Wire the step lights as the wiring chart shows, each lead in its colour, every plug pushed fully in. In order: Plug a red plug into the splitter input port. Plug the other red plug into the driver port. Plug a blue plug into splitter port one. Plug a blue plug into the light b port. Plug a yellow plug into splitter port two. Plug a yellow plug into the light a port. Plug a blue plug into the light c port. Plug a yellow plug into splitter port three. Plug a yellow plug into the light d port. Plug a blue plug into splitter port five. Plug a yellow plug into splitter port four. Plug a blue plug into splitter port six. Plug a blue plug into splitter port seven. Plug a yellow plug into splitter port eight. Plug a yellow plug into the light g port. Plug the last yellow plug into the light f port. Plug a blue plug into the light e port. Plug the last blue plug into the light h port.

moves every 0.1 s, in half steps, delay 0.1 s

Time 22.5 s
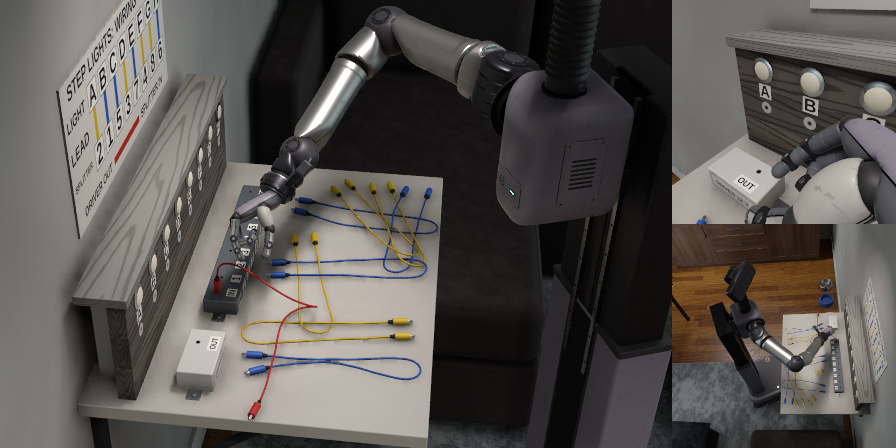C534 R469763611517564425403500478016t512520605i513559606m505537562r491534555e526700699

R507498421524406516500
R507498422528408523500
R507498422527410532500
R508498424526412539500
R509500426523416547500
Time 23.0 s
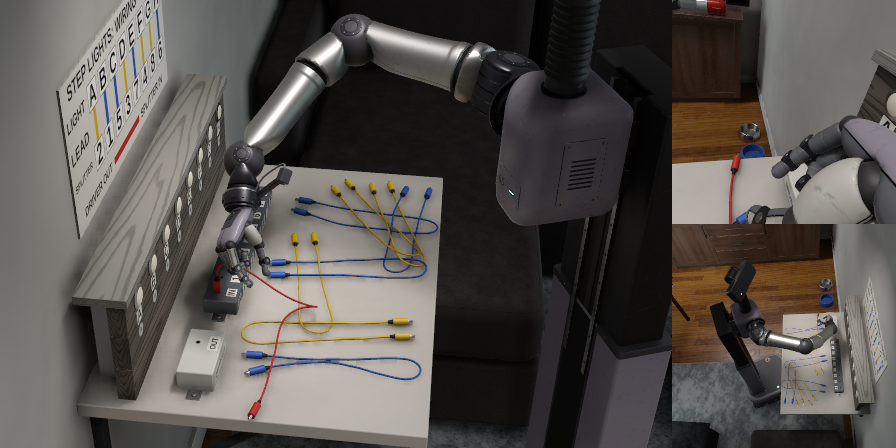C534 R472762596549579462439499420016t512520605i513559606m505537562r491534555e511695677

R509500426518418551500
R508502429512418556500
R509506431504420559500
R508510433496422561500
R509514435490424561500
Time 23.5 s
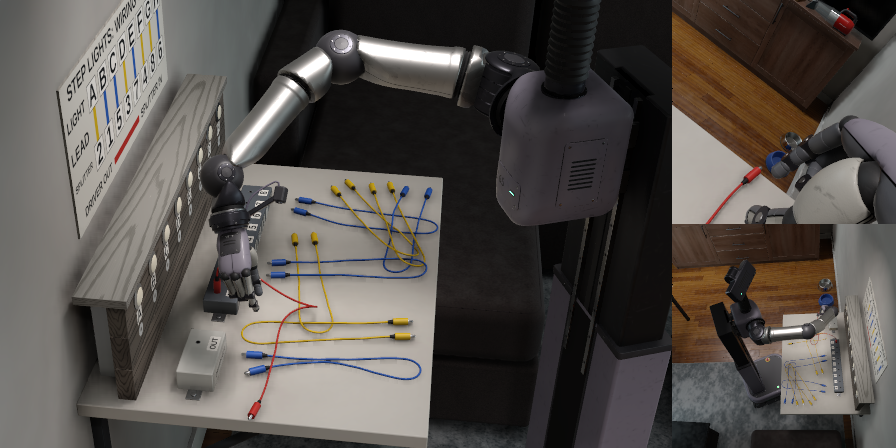C534 R472763582527596497497498400016t512520605i513559606m505537562r491534555e505693656

R507524438482426563500
R507534442475426561500
R507546447467426558500
R507558451461428556500
R506574458457432552500
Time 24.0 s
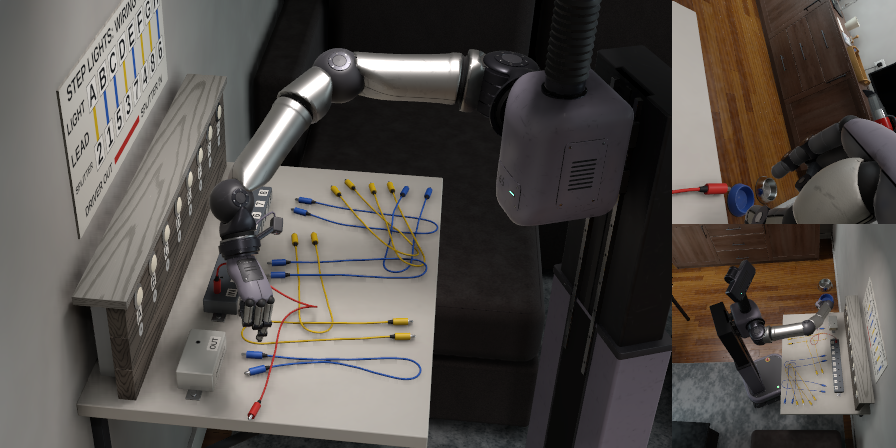C534 R472768569486598486552495415016t512520605i513559606m505537562r491534555e504699649

R504588465454438544500
R504596474461450535500
R504596483469464524500
R504584489482480514500
R504566494
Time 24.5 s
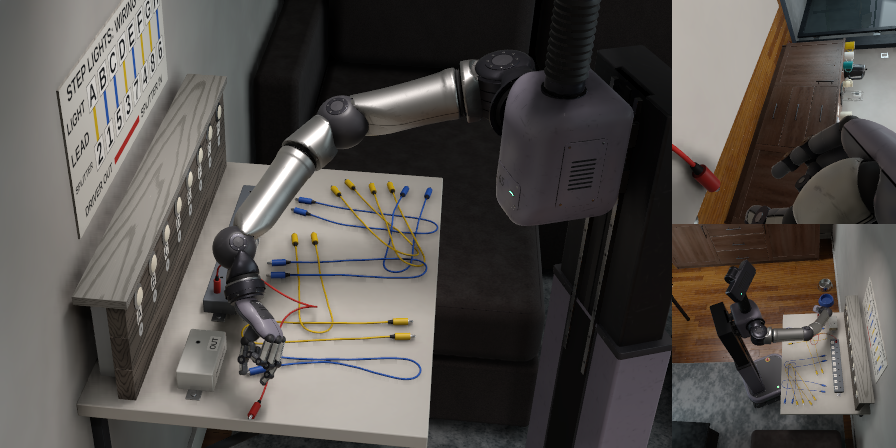C534 R472785561472582450583495445016t512520605i513559606m505537562r491534555e507720646

R503542497497496503500
hold
hold
hold
hold
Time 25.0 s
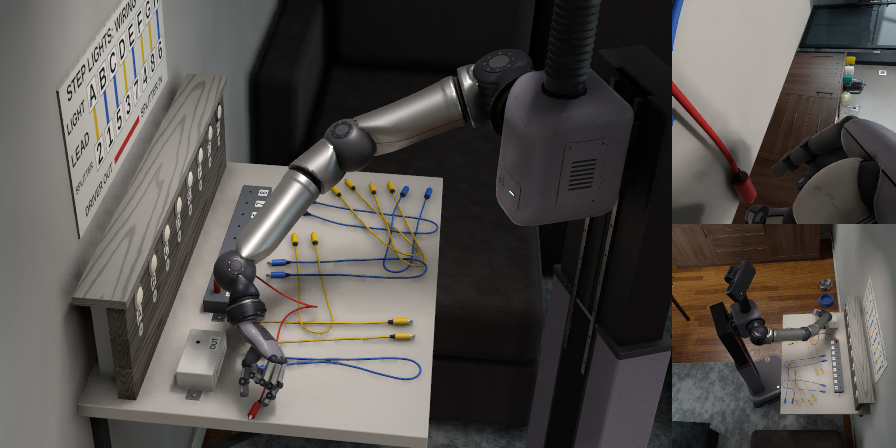C534 R473794560472579445586495449016t512520605i513559606m505537562r491534555e509727641

R501508497500498500500
R500516496500496500500
R502526495499496498500
R501530497500496500500
R504528498
R502522499
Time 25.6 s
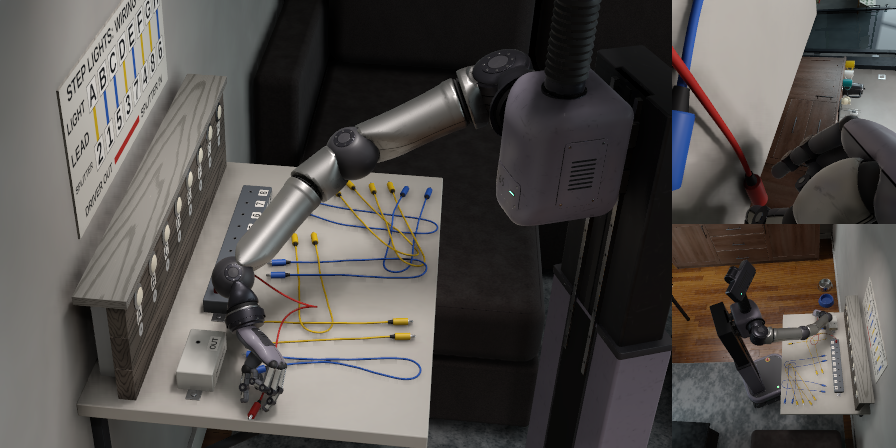C534 R473797560474579444587495451016t512520605i513559606m505537562r491534555e511729638

R502518499
R499514498500500500500
Rt502500500
Ri500499499
Rt503505500i500493499
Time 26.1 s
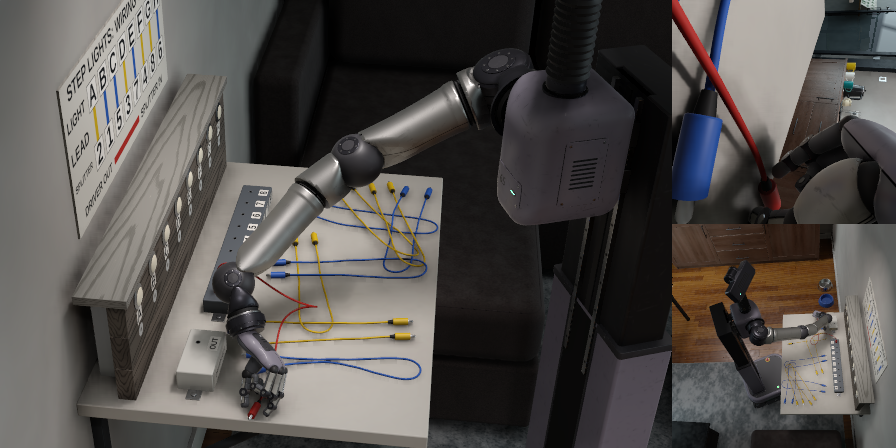C534 R473799560473579444587495451015t510520604i513560606m505537562r491534555e512731635

R501510497t503504500
Ri500495500
Rt503505500i501495500
Ri501494500
Rt503505500i501494500
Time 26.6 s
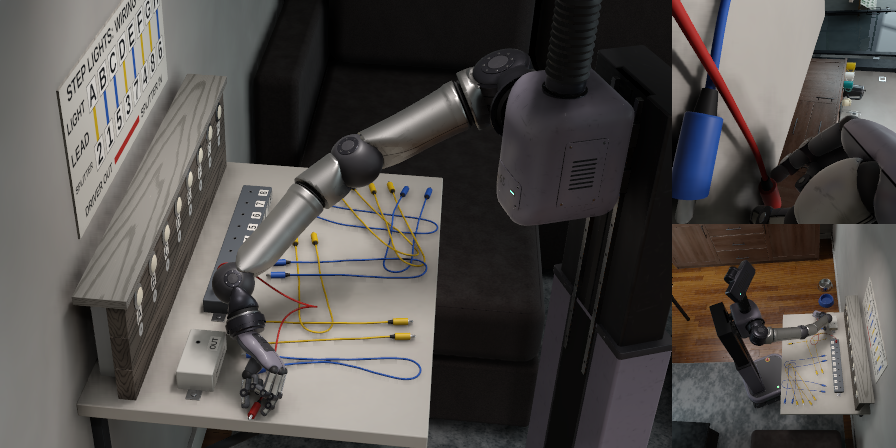C534 R473799560473578444587495452011t510522604i512555606m505537562r491534555e512731635

R499510498t503505500i501493499
Ri501492499
Rt502505500i501491499
Rt502505500
Rt502501500i501494499
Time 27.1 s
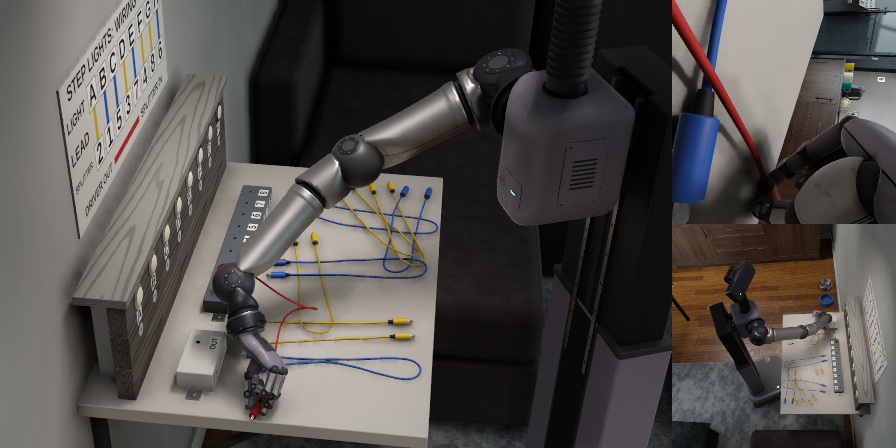C534 R473799560474578444587494452004t511527605i513551607m505537562r491534555e512731635

Rt502505498i501491497m500500499r500500499
Rt502510497i502486495m500500497r500500498
Rt503512496i503484494r500500497
Rm500500497
Rm500500497r500500498
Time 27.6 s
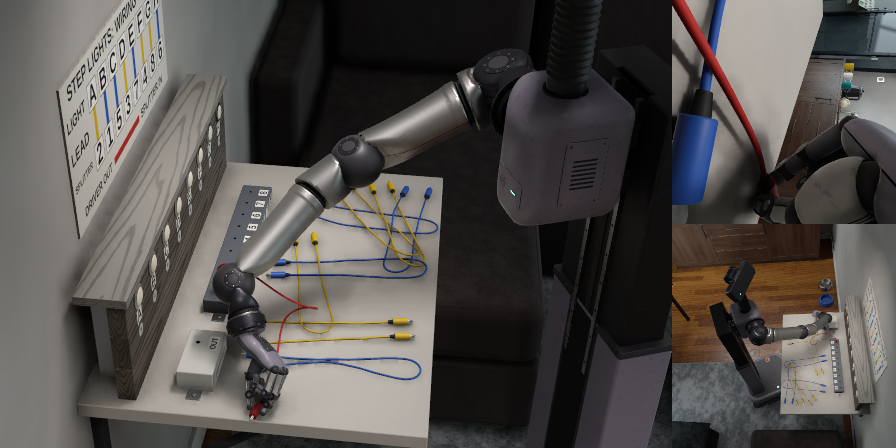C534 R474799560474578444587494452002t511529604i513550606m505537560r491534554e512731635

Rr500500498
Rt502510497m500500497r500500498
hold
Rm500500498r500501498
R496508502m500500498r500501498
R496488502503502501500
R496462502504506500500m500501498r500501498
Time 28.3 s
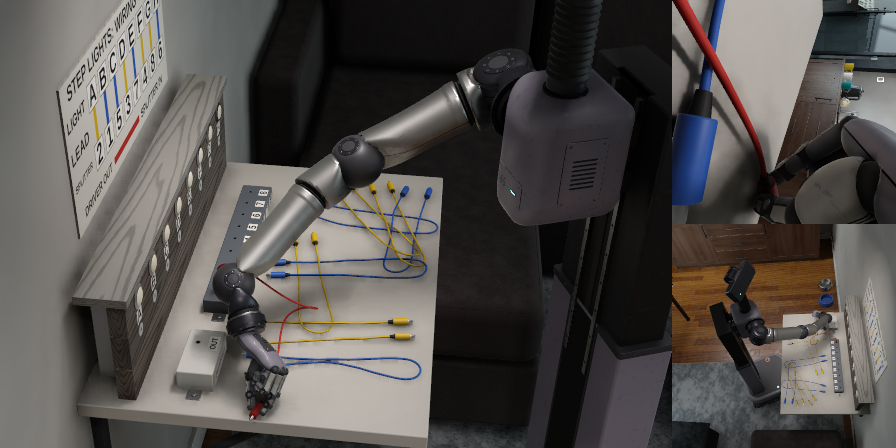C534 R474799560474578444587494452002t511530604i513550606m506537555r491534549e512731635

R496424500507516497500
R496394502512528493500t500508498i501489497e463414571
R494378507520546487500t500505499i501492498e468388571
R490376513526564480500t500507498i501491497m500499501r500500501
R485392515527578473500t501509497i501490496
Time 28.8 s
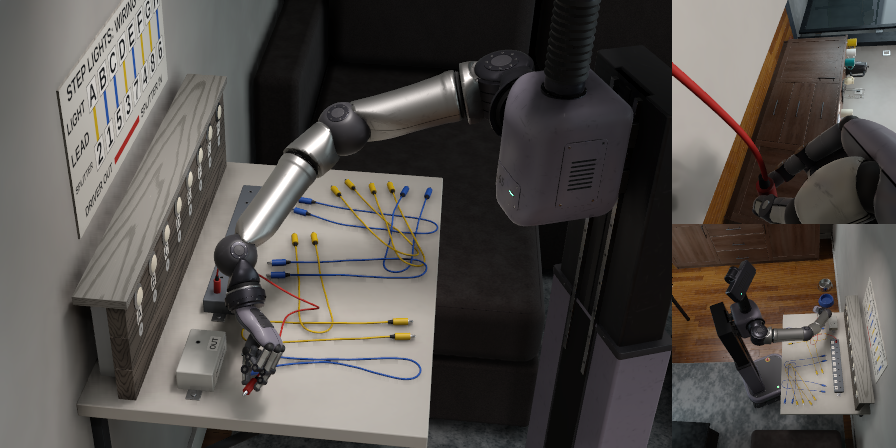C534 R472784561469583454579496439003t511528605i513549606m506538553r491535547e506718646

R480414520526584465500t502510497i502489496
R476438524522588460500t502512496m500501500r500501499
R471456528516590458500t502513496i502488496m500501499
R468472532511592456500i502487495
R464482533506592454500
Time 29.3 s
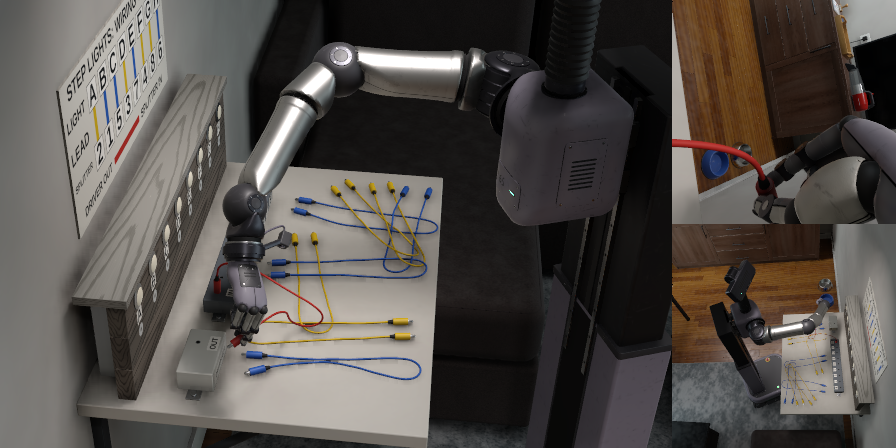C534 R467766566475596488530497405002t512528604i514549606m506538554r491536547e505693649

R465490535501590454500t501509498i501490497
R465496535495590454500t501506499i500493498m500500501r500500501
R466504537487590455500m500499502r500499501
R467508539481592458500t501507498r500499502
R468512541476590460500
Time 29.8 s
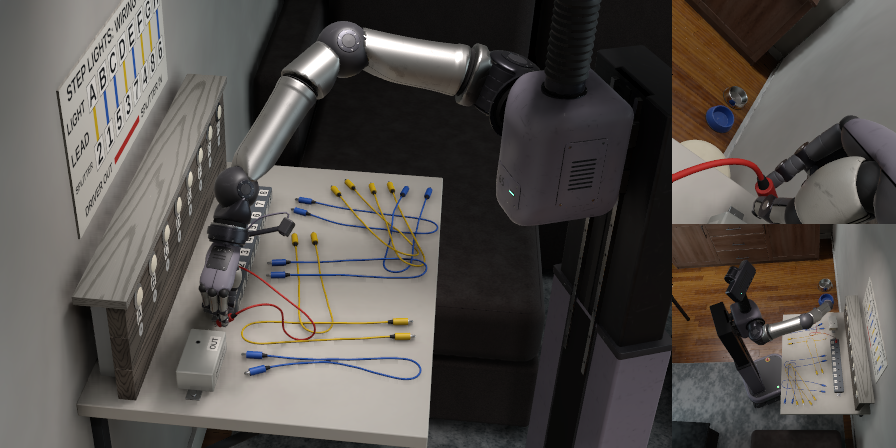C534 R461764574505600496464498407003t511528605i513549606m506538554r491536548e506684646

R469514540471590465500m500500501
R472518541467590469500t501509497i501491497
R474520540463590475500t502510497i502490497m500500499r500500499
R477524541458590479500t502511497i502489496
R478528540456590484500t502512496i502488495m500501498r500501498
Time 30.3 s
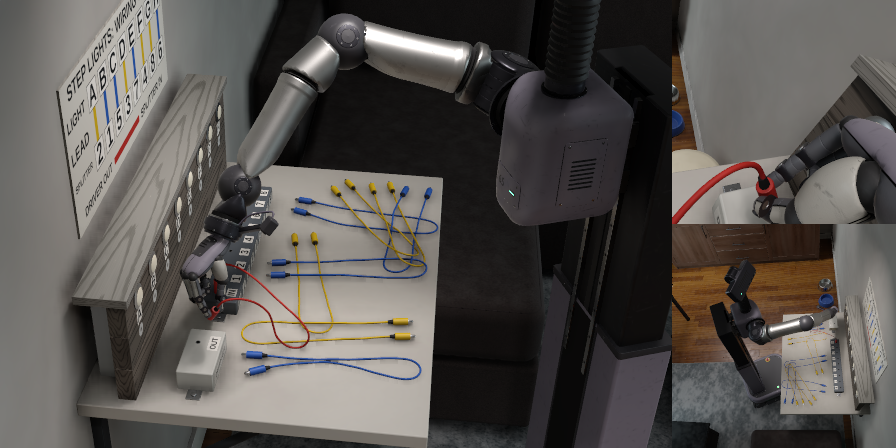C534 R454767582518592466414498450002t511528605i513549606m506537555r491535549e507683651

R482534539454588490500t501511497i501489496
R483540536455588496500t501507498i501493498m500500499
R486548532457584501500m500499501r500499501
R489554529461578506500
R494556520469560509500t501508498i501491498r500499502
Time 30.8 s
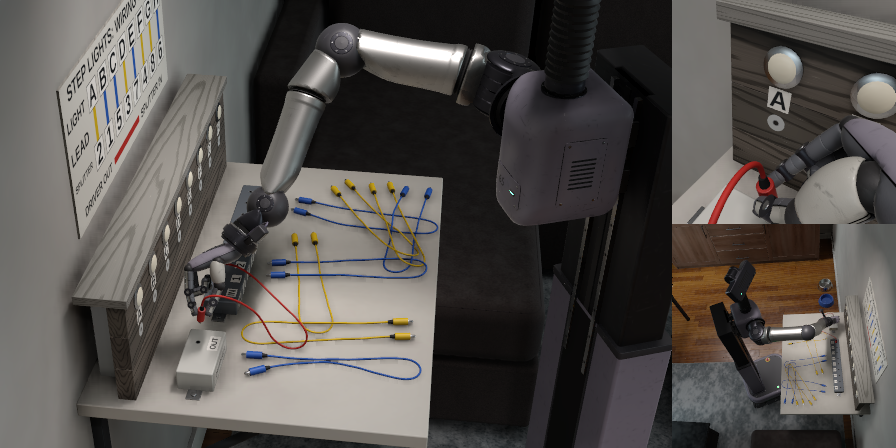C534 R449773589491574434401500512003t511528605i513549606m506538554r491536547e506693661

R497550512480542509500t501509497i501490497r500500501
R500534504488524507500t501508498i501491497
Rt501506498i501493497
Ri501493498m500500501
R502502499500500500500r500500501
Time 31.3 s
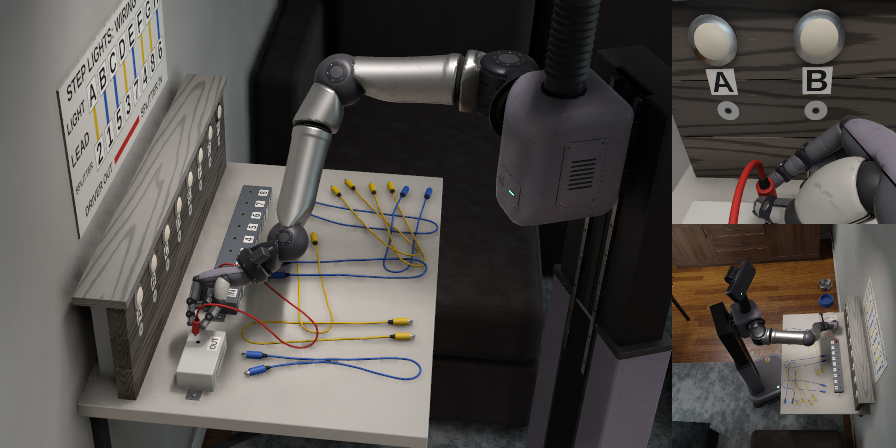C534 R447782591467563429409499542002t511528605i513549606m506537555r491535549e506706662

hold
hold
hold
R507502495
R509504491
R509506490
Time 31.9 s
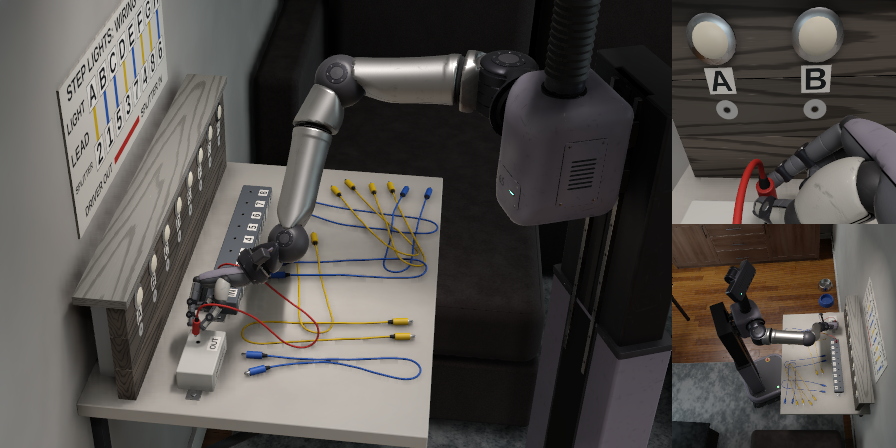C534 R447782591467563429409499542003t511528604i513549606m506537555r491535550e506706662

R506510493
R503512497
R502514499
R500512500
R500510500
